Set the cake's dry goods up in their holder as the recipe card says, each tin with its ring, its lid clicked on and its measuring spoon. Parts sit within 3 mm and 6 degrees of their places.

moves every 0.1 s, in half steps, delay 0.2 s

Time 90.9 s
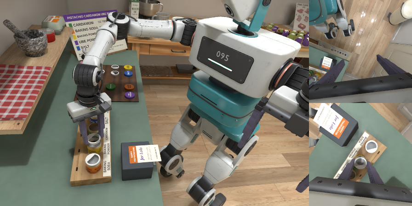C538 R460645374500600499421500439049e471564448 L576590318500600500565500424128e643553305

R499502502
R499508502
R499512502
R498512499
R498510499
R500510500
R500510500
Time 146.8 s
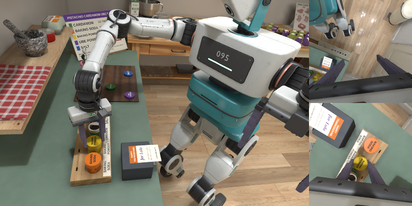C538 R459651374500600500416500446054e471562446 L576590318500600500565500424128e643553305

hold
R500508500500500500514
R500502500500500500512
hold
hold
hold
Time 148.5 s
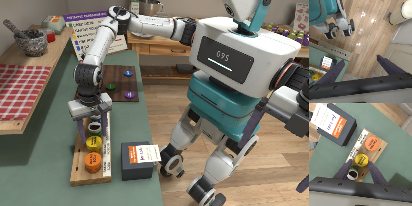C538 R459645378500600500416500446066e471559449 L576590318500600500565500424128e643553305

R495494607
R497500608
R496504606500498500500
R496506606
R495506607e521508596
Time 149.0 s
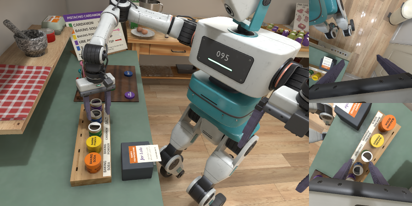C538 R458642405500600499417499445066e469555475 L576590318500600500565500424128e643553305

R495508607
R496508606503498499500
R497510608
R495510607
R495510607
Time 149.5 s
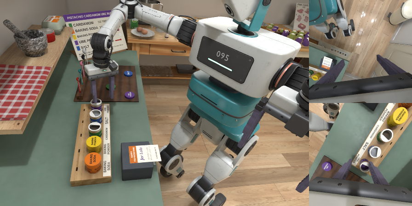C538 R457644435500600499418499443066e476560504 L576590318500600500565500424128e643553305

R495512607503498499500
R496512606
R495514605
R495518605
R496526601e568542543
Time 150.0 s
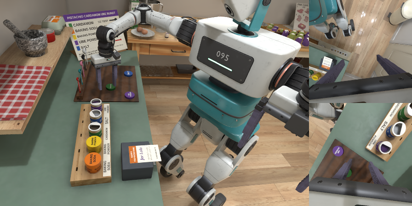C538 R455647464500600499418500443066e492571527 L576590318500600500565500424128e643553305

R496532592502498501500
R497536572
R498538553
R499532529
R497522510
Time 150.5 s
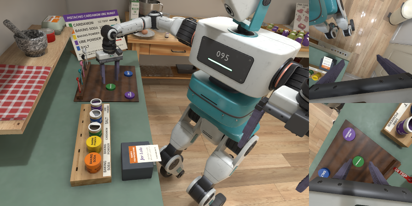C538 R455655489500600499419500442066e510581538 L576590318500600500565500424128e643553305

R499512502
hold
hold
hold
hold
R500510500
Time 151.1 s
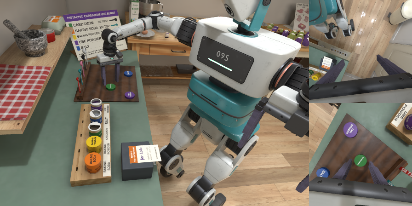C538 R454659491500600500419500442066e511581539 L576590318500600500565500424128e643553305

R501520498
R500528500
R500532500500500500493
R500526500e488484496
R500516500e490482497
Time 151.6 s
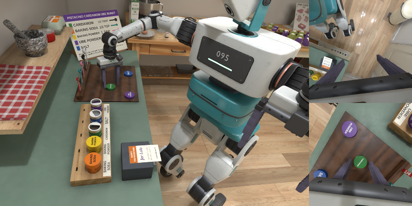C538 R454664491500600500419500442066e510580539 L576590318500600500565500424128e643553305

R500508500
hold
hold
R500500500500500500460
R500500500500500500460
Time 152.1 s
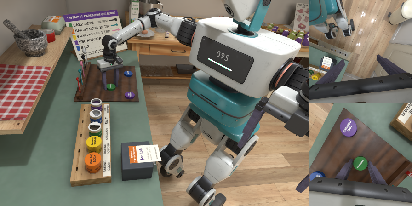C538 R454667491500600500419500442059e508577538 L576590318500600500565500424128e643553305

R500500500500500500490
R500500500500500500490
R500500500500500500490
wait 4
R501488494
R502476483
R500466455
R498460428
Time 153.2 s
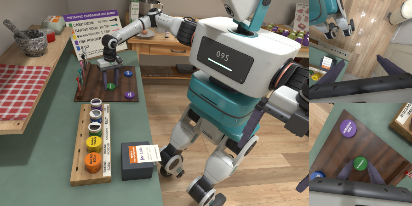C538 R454666490500600500419500442054e508577538 L576590318500600500565500424128e643553305

R500458411
R502456403499498497500
R502456403
R502456403498498499500
R501454400
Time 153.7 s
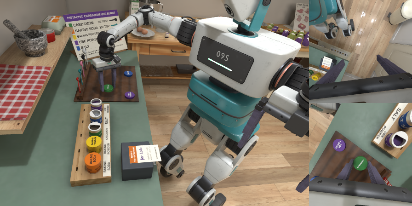C538 R455654468501600500419500441054e497573531 L576590318500600500565500424128e643553305

R501454400500498500500e444462434
R500456402e445458426
R500456402499498502500e454458423
R501458400
R501458400498498499500
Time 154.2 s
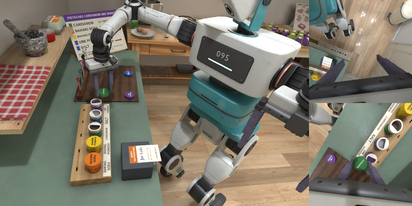C538 R455642441501600500420501440054e480564513 L576590318500600500565500424128e643553305

R499466399498496499500
R500474397
R501484395
R499492399
R498508414
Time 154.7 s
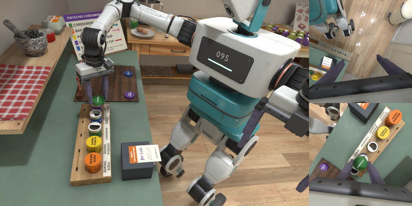C538 R455632412501600500421501438054e471555488 L576590318500600500565500424128e643553305

R500524433497498501500
R499538462
R498542486
R498534499e498506495
R499522502e499502497
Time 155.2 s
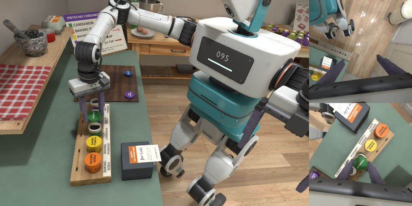C538 R455638394501600500422500438054e469556467 L576590318500600500565500424128e643553305

R500508500
hold
hold
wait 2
R500514500
R499528502
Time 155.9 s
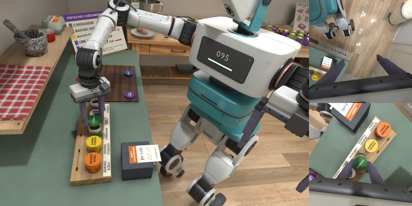C538 R455642394500600499422500438054e468557467 L576590318500600500565500424128e643553305

R499532502
R500530500
R501526498
R500522500
R500518500
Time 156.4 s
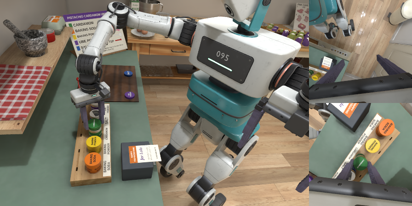C538 R455648394500600499422500438054e468560466 L576590318500600500565500424128e643553305

R500514500
R497514501
hold
hold
R499508502500500500515
R499502502500500500513
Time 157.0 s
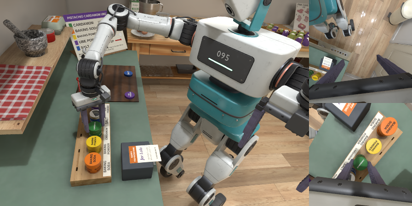C538 R455651394500600499422500438054e468561465 L576590319500600500565500424128e643553305

hold
R500500500
hold
hold
hold
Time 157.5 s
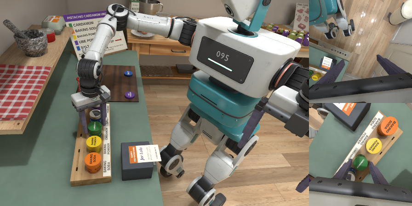C538 R455651394500600499422500438067e468562465 L576590318500600500565500424128e643553305

hold
R500486500
R500472504
R503462521
R506462546
R512472575
R514484597
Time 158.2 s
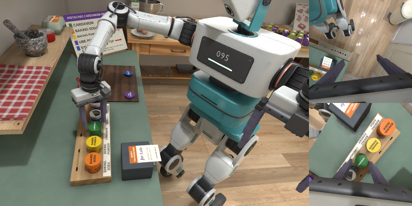C538 R456646396500600499422500438067e468559469 L576590318500600500565500424128e643553305

R514492606e519498601
R514496606503502499500
R517500605
R516504606
R514506606
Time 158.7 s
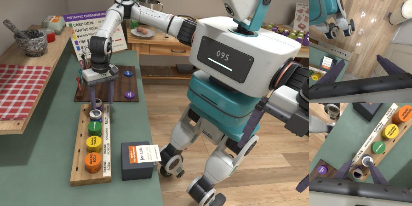C538 R459641422500600499421499438067e472558495 L576590318500600500565500424128e643553305

R514508606501502498500
R516508606
R516508606
R515508604
R515510604e590556565
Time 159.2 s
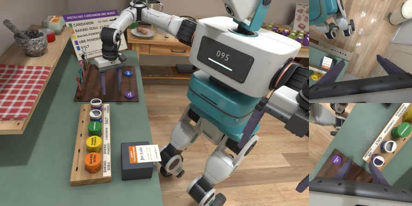C538 R463643451500600499421499439067e488568522 L576590318500600500565500424128e643553305

R514510606502502501500e594554554
R515510604e593544542
R514510606e594532536
R514510606e590530525
R513512607503502499500e583524517
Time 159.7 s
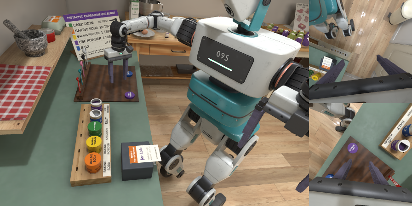C538 R468645480500600498420499440067e514582540 L576590318500600500565500424128e643553305

R514514606e579516513
R515516604e572508509
R513518603e564504505
R514522601e553500502
R513528594e545502500
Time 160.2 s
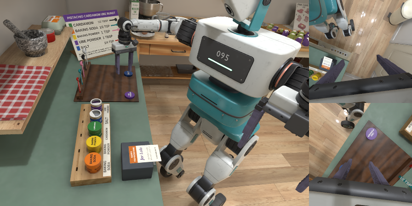C538 R472649509500600499420499440067e537588545 L576590318500600500565500424128e643553305

R512532575e532504498
R509532554e519502498
R503528530502502501500e510504498
R501522512
hold
